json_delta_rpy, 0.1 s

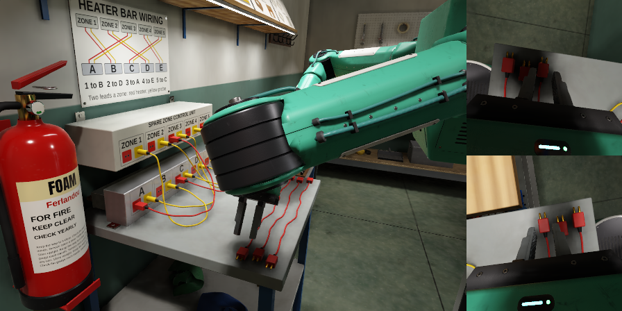R 461 -247 55, 0 -50 -87, -100 0 0, 27. L 466 238 54, 2 50 -86, 100 -2 0, 27. Base. Camera 272 812 424, 35 -89 -30, -93 -38 3

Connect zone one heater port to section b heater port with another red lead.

{"right": {"position": {"x": 1.6, "y": -2.1, "z": -8.2}}, "left": {"position": {"x": 0.5, "y": 1.9, "z": -8.0}, "rotation": {"roll": -0.3, "pitch": 0.1, "yaw": 0.0}}}
